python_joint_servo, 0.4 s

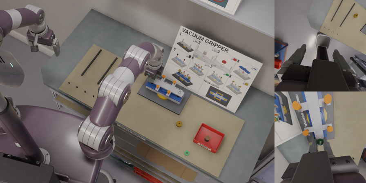R joints 14 58 27 58 -1 37 91, 534 -306 107, 0 0 -100, -97 25 0, 23. L joints -8 1 28 102 0 49 7, 396 142 370, 0 0 -100, 0 -100 0, 94. Torso joints 920. Base. Camera -349 -407 1627, 46 9 -88, 25 -97 3
right.servo_j([0.239, 1.012, 0.470, 1.014, -0.009, 0.644, 1.590])
right.gripper.move(0.023)
left.servo_j([-0.134, 0.009, 0.492, 1.781, 0.005, 0.853, 0.130])
left.gripper.move(0.094)
torso.move(0.920)
base.move(0.000, 0.000, 0.000)

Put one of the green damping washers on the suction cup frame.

right.servo_j([0.239, 1.008, 0.469, 1.015, -0.008, 0.650, 1.590])
right.gripper.move(0.034)
left.servo_j([-0.134, 0.009, 0.493, 1.782, 0.005, 0.852, 0.130])
